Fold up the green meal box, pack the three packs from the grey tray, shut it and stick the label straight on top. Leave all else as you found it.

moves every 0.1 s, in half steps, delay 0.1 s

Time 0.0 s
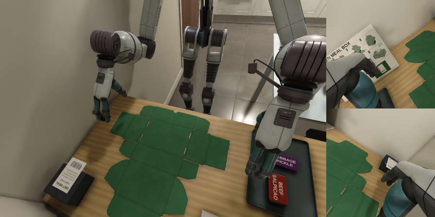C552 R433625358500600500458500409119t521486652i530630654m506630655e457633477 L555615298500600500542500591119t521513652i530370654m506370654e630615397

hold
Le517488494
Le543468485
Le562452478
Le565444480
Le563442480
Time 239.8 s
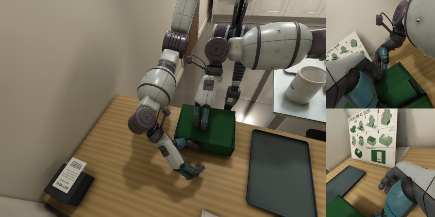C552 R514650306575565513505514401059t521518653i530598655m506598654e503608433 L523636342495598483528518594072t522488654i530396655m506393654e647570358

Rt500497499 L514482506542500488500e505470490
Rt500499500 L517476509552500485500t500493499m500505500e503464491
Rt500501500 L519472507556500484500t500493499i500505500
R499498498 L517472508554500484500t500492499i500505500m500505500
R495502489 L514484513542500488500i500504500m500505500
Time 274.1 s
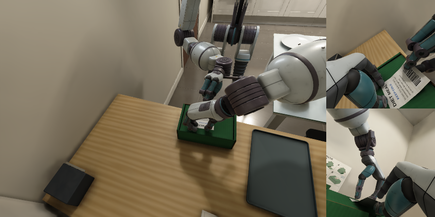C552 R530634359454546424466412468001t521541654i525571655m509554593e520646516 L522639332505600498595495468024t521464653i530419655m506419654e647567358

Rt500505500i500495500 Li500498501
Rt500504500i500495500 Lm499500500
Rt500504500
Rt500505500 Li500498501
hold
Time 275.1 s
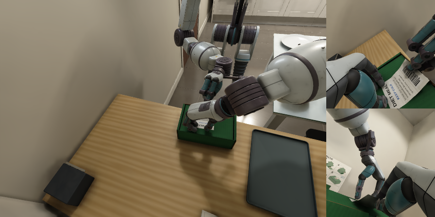C552 R530634359454546424466412468000t521547653i525564655m509553590e520646516 L522639332505600499595495468024t521464653i530419655m505420654e647567358

Rm500500496 Lm501500500
Ri501492498m500500496
Rt501506498i501493498m500500496
Rt501504499i501496499
Rm500501498
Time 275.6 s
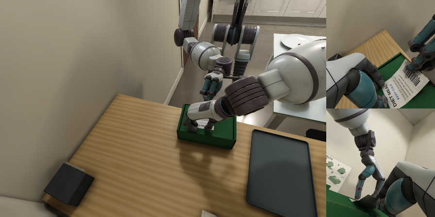C552 R530634359454546424466412468000t521547653i525564655m509554584e520646516 L522639332505600498595495469024t521464653i530419655m506420654e647567358

R499502496m500501500
Rm500501501 Li500500501
Lm499500500
hold
hold
L508496498
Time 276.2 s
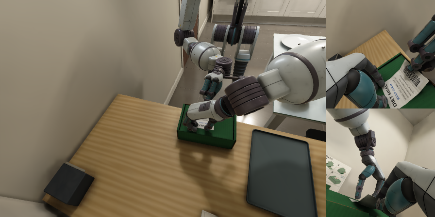C552 R530635359454546424466412468000t522548653i526564655m509555584e520646516 L522638332505600499595495469024t521464653i530420655m505420654e647567358

L515482495i500499500
L538478493498498499500
L562484492i500500499
L584498494499496498500e576490504
L588502493e577490506
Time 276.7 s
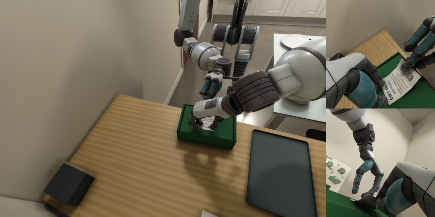C552 R530635358454546424466412468000t522548653i526564655m509555584e520646516 L531635331506600497595493470024t521464653i530419655m505420654e658565358

L587500491501496498500e576488509
L583504492e572494512
L572506491501496498500e562496513
L557510494e547500511
R499490496 L534516496e526504509
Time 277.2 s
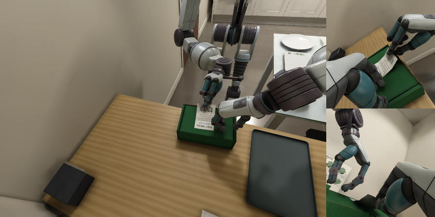C552 R530635358454546424466412468000t522548653i526564655m509555584e520646516 L551636329507600497596492473024t521464653i530419654m505420654e675563360

R498482492 L516524497e510508505
R496474487 L503520497
R496476487
R495472485
R495472485 Lm501499500
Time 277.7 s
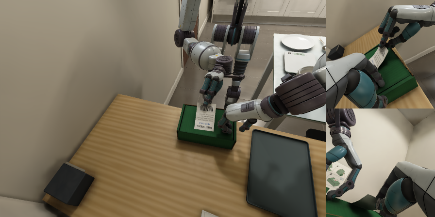C552 R529629356454546424466412468000t522548653i526564655m509555584e521646513 L554639328508600498596492473024t521464653i530420654m505420654e676564361

R495472483
R495472483e496498478
R495470485e495498476
R495468485e496498478
R498468486e501500481
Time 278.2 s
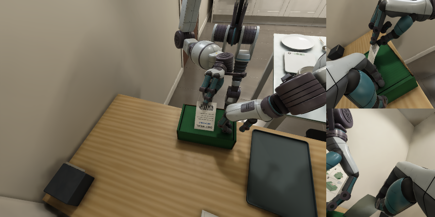C552 R528622352454546424466412468000t522548653i526564655m509555584e520646507 L554639328508600498596492473024t521464653i530420654m506420654e676564361

R499466488e501500481 Li500500501m499500501
R498480492
hold
hold
R500500500 Li500499500
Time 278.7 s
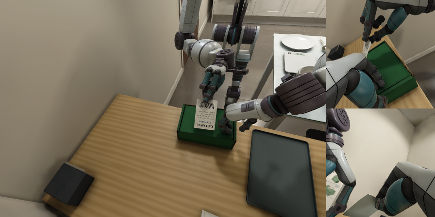C552 R527617350454546424466412468000t522548653i526564655m509555584e520646505 L554639328507600498596492473023t521464653i530421655m505420655e676564361

hold
hold
R494512495501500502500 Lm501499500
R489524493501498504500 Li500498500
R488534495
